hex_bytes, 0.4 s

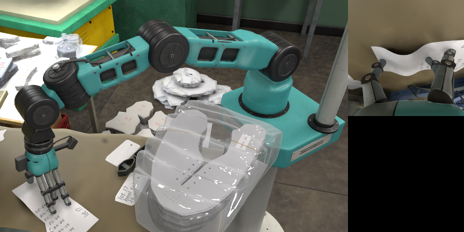R -319 666 523, -15 97 -17, 75 0 -66, 81, tips 0 -49 123, 19 78 115, 0 46 123, -19 78 115. Camera 1601, 0 64 77, 100 0 0

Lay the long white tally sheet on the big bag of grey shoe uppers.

7FD801805800800800C338008877D78007D281C8007B57D98007D281C
